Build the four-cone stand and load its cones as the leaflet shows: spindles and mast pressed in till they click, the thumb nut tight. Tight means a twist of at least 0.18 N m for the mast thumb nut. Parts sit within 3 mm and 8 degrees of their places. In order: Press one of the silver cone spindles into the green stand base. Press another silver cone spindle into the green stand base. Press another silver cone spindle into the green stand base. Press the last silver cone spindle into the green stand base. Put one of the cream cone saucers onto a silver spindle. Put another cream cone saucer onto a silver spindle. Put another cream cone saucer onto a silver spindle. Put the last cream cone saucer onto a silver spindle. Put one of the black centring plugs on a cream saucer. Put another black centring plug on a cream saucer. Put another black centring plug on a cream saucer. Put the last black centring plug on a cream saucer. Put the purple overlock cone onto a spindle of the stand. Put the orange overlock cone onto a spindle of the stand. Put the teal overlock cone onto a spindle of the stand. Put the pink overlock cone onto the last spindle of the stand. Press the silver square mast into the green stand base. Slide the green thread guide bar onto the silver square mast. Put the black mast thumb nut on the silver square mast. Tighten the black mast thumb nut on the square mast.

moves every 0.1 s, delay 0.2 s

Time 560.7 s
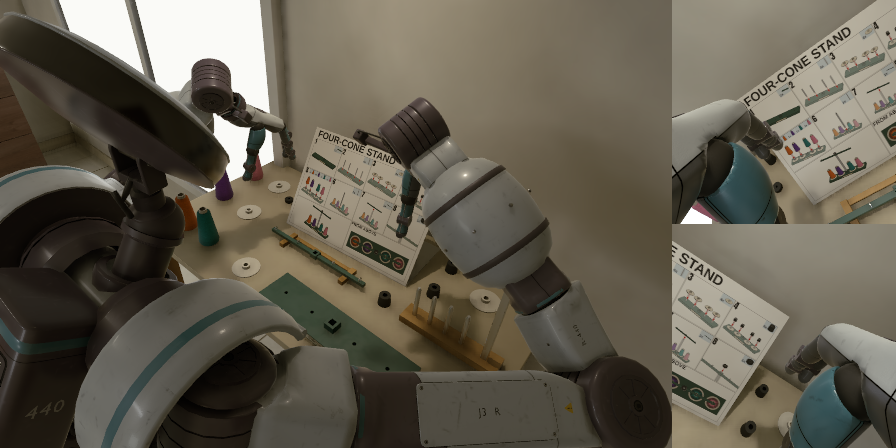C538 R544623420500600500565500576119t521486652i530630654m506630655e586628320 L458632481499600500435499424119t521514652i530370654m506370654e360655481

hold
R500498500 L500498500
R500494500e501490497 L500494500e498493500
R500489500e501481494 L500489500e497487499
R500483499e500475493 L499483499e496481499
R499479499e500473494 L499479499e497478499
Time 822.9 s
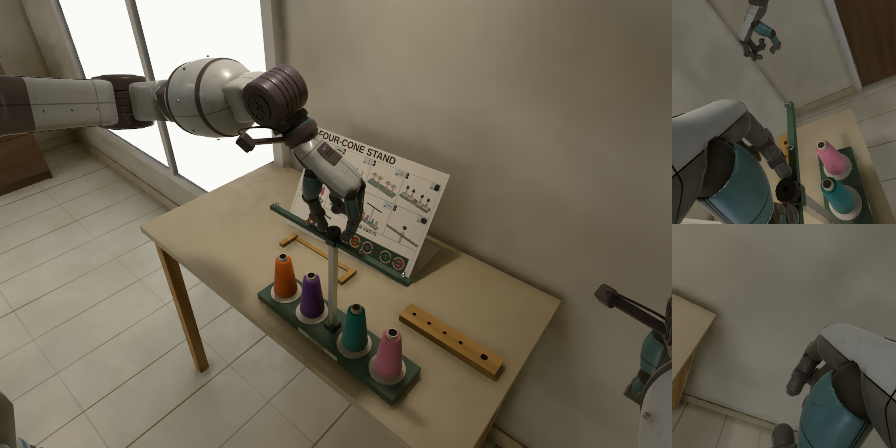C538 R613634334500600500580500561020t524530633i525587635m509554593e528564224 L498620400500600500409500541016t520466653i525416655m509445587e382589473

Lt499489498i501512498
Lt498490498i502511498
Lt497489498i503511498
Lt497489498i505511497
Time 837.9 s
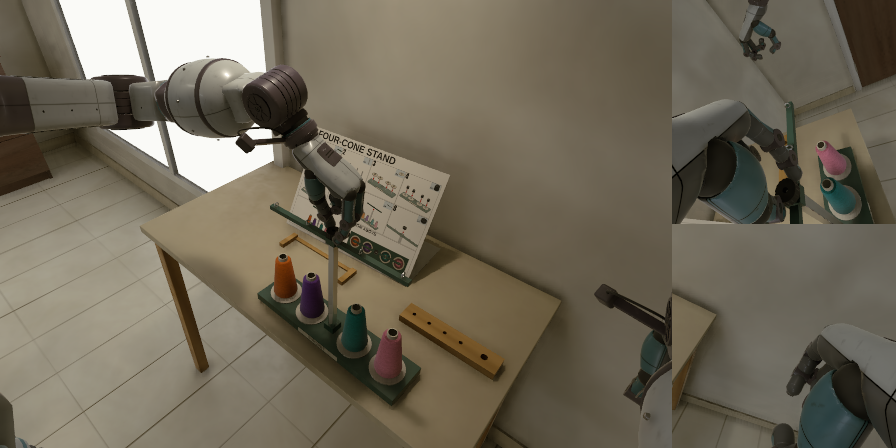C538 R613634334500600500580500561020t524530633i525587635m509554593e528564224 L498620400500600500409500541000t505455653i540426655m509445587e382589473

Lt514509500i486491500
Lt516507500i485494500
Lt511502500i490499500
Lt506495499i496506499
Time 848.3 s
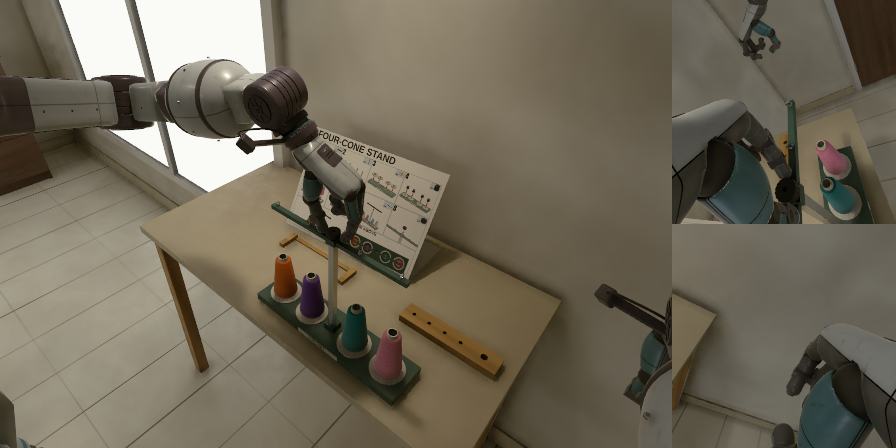C538 R613634334500600500580500561020t524530633i525587635m509554593e528564224 L498620400500600500409500541014t516465653i529417655m509445588e382590473

L500498500i498503500
L500497499
Lt500500499i500504500
L501499499t501494498
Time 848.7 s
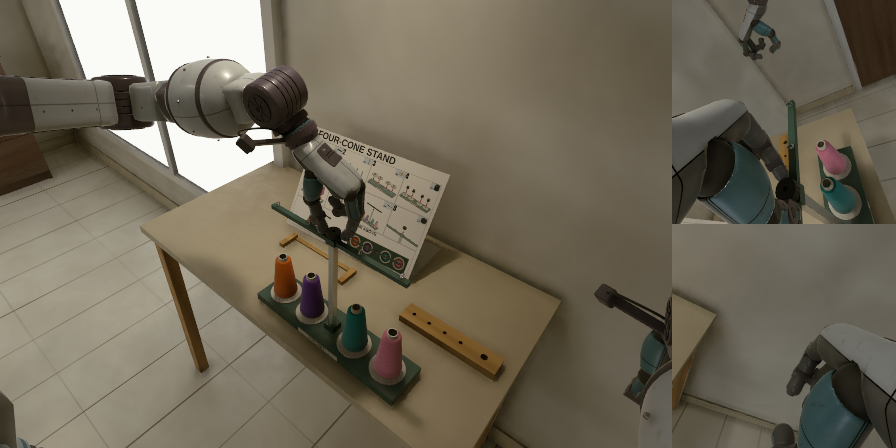C538 R613634334500600500580500561020t524530633i525587635m509554593e528564224 L498620400500600500409500541011t521463654i523418655m509446592e382590473

Lt502483495i502513496m500500497
Lt503473492i504522493m500501496
L500501499t503470490i504525491m500500496
L500502499m500500496
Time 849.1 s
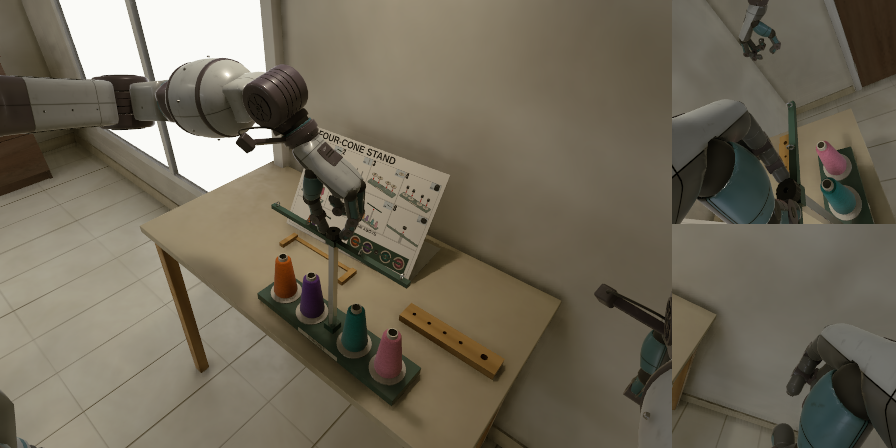C538 R613634334500600500580500561020t524530633i525587635m509554593e528564224 L498620400500600500409500541009t521462653i523420654m509446590e382589473

L501504499m500500496
L501506499500501500500m500500496
L501506499500507500500m500500496
L501505499500514500500
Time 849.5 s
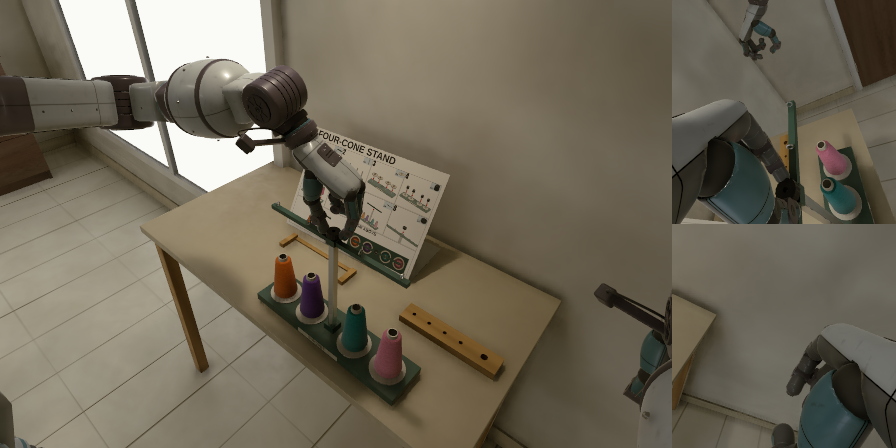C538 R613634334500600500580500561020t524530633i525587635m509554593e528564224 L498620400500600500409500541008t521462653i523421654m509446586e382590473

L501505499500518501500m500500496
L501506499500519501500
L500506498500519501500
L500506498499518501500m500498498
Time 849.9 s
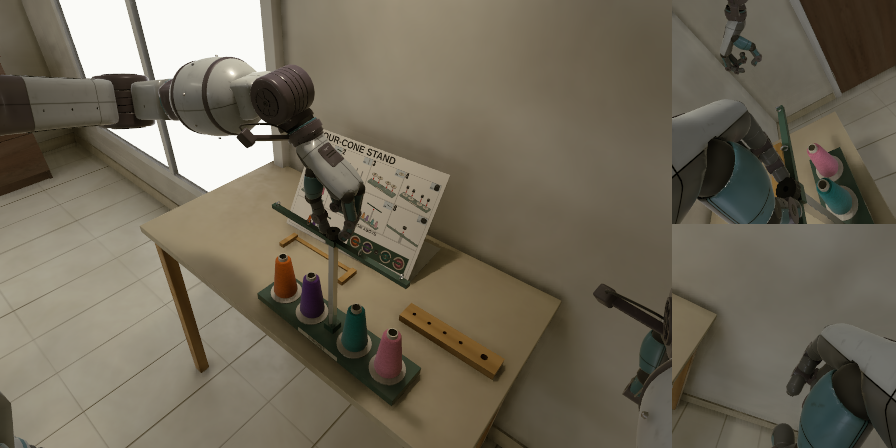C538 R613634334500600500580500561020t524530633i525587635m509554593e528564224 L498620401500600501418500557008t523462653i523421654m509446581e383589473

L499506498499517501500
L498505497500516501500
L498505497500515501500
L498505497500514501500
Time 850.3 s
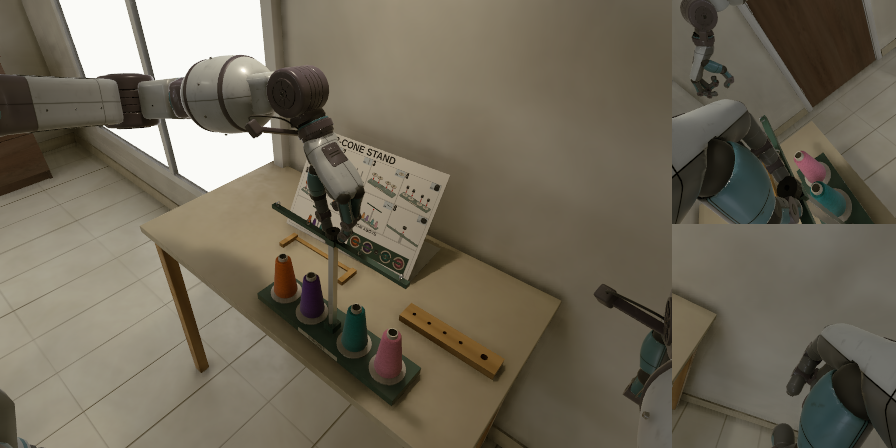C538 R613634334500600500580500561020t524530633i525587635m509554593e528564224 L499620401501600500436500577008t523461653i523421654m509444578e387589472

L498505497500511501500
L498505497500507501500
L497505497500505501500t499471490
L497505497501505501500
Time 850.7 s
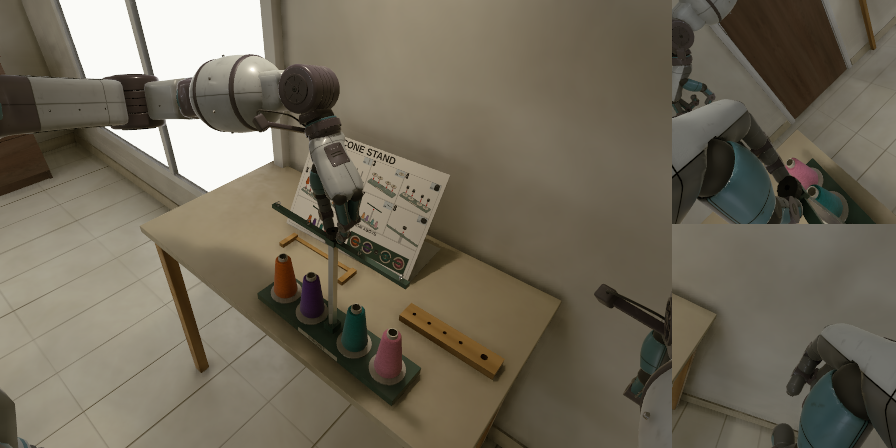C538 R613634334500600500580500561020t524530633i525587635m509554593e528564224 L499620401501600500447501585009t524461653i523421654m509444578e389589472

L497505497501505501500
L497505497500504501500
L497505497500503501500
hold
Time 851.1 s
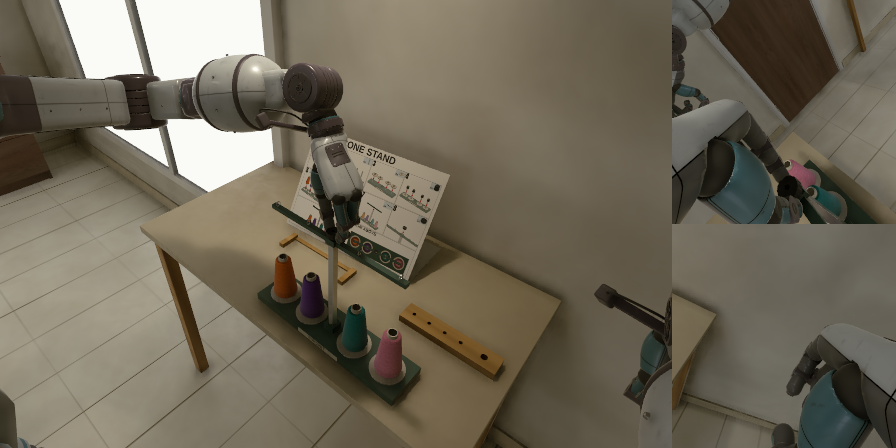C538 R613634334500600500580500561020t524530633i525587635m509554593e528564224 L499620401501600500451500587008t524461653i523421654m509444578e390589471

Lt498472490
hold
Lt498477492i504520493
Lt499491498i501508498
L497504497t501500500i500499500
L497503497t500501500
L498501498e500497501
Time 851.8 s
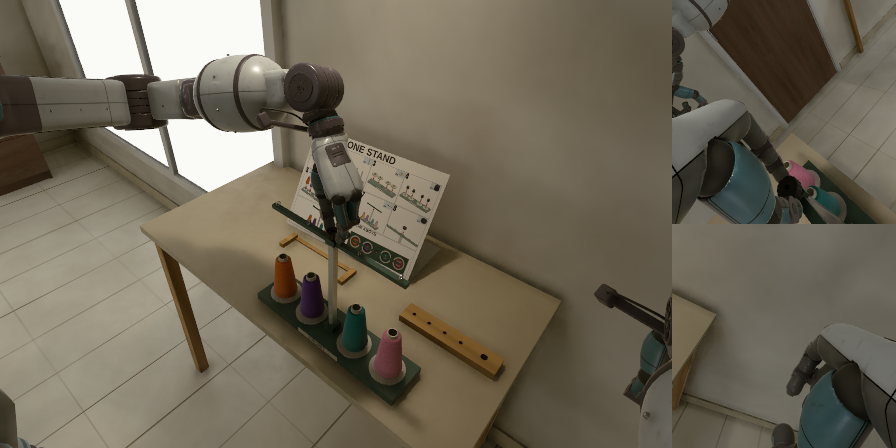C538 R613634334500600500580500561020t524530633i525587635m509554593e528564224 L499620401501600500452500588010t524462654i523420654m509444578e390589471

L499499499t501500500i500499500
L500496500t502501500i500498500
L499493499t501507499i499493500m500501504
L499489499t500511499i499492500m500501507
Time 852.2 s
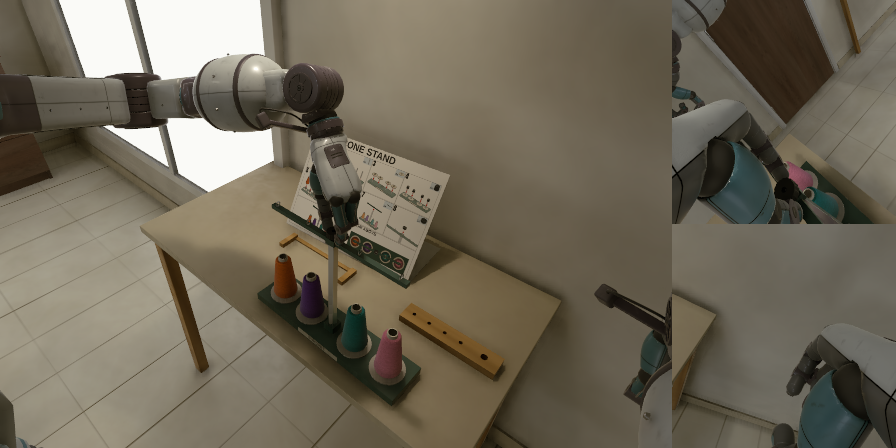C538 R613634334500600500580500561020t524530633i525587635m509554593e528564224 L498620400500600500453500588013t523464654i523418654m509444578e391588472

L494479495t498508499m500500507
L488468491t498503500i500498500m500500507
L480463484m500500506
L472467478m500501506e493484507
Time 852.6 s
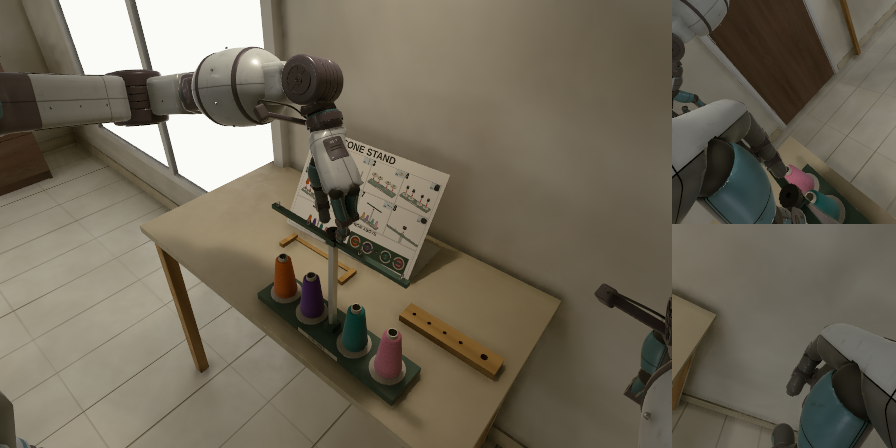C538 R613634334500600500580500561020t524530633i525587635m509554593e528564224 L497615399500600500453500588026t523474653i522410654m509445585e391586472

L466472474
L465475473
L465479472
L467482474
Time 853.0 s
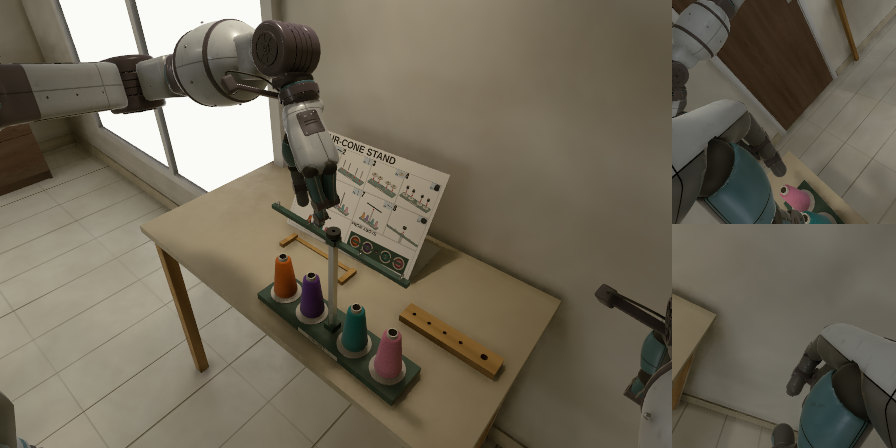C538 R613634334500600500580500561020t524530633i525587635m509554593e528564224 L486601391501600501453499588025t522474653i522410654m509446592e389579475

L474486479
L482491485
L491496493
L497499498
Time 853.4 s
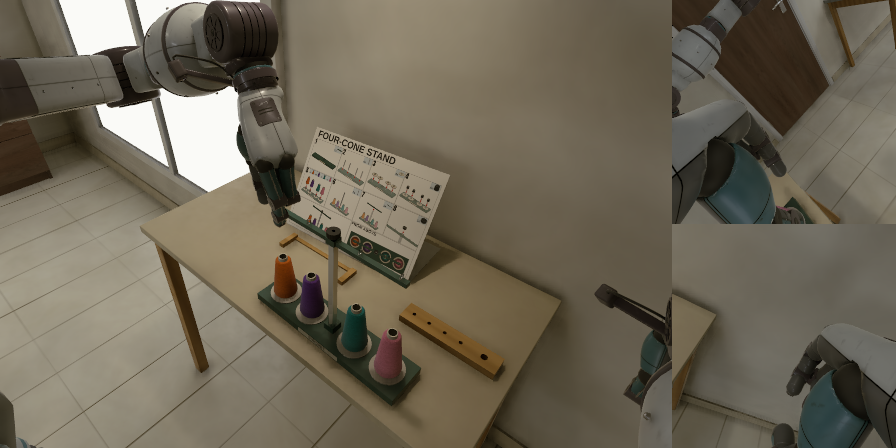C538 R613634334500600500580500561020t524530633i525587635m509554593e528564224 L473593381501600501453499588025t522473653i522410654m509446593e386576476

hold
hold
hold
hold
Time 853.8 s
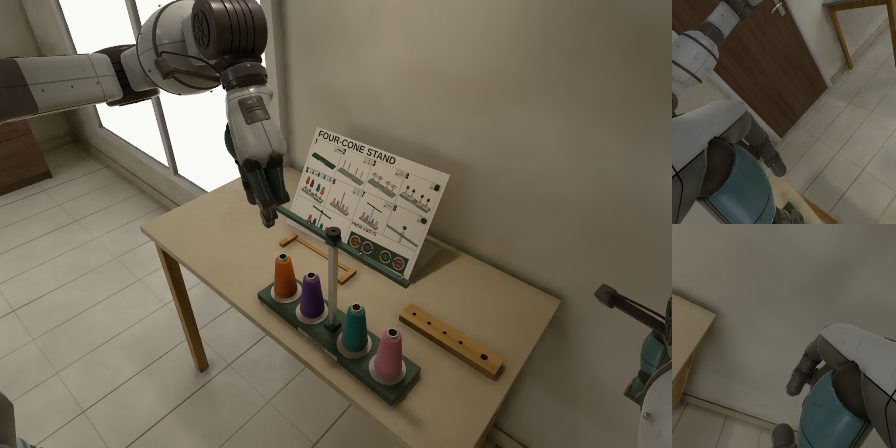C538 R613634334500600500580500561020t524530633i525587635m509554593e528564224 L470592379500600501453500588025t522473653i522410654m509446593e386576476

hold
hold
hold
hold
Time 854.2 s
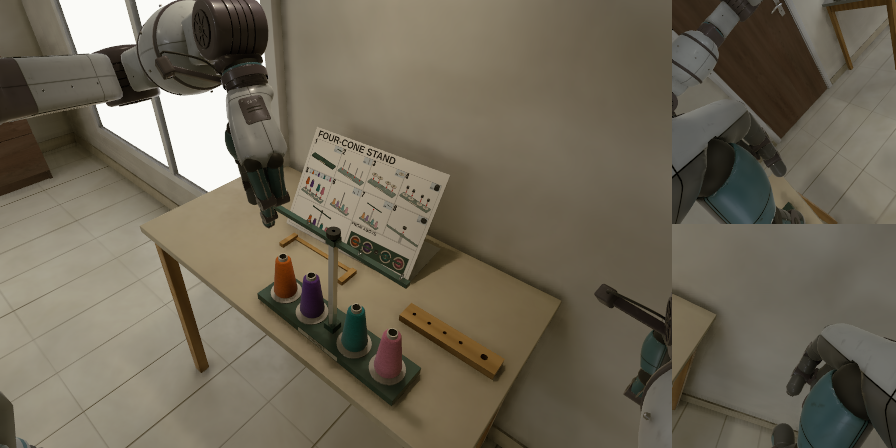C538 R613634334500600500580500561020t524530633i525587635m509554593e528564224 L470592379500600500453500588025t522473653i522410654m509446593e386576476

hold
hold
hold
hold
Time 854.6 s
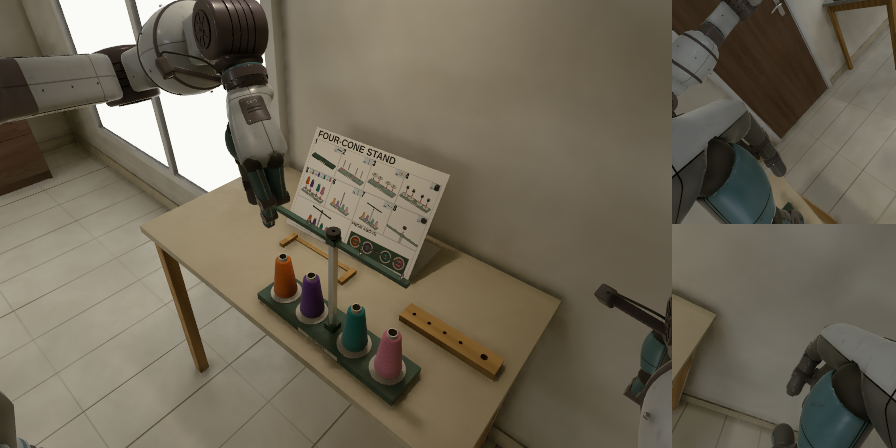C538 R613634334500600500580500561020t524530633i525587635m509554593e528564224 L470592379500600500453500588025t522473653i522410654m509446593e386576476

done
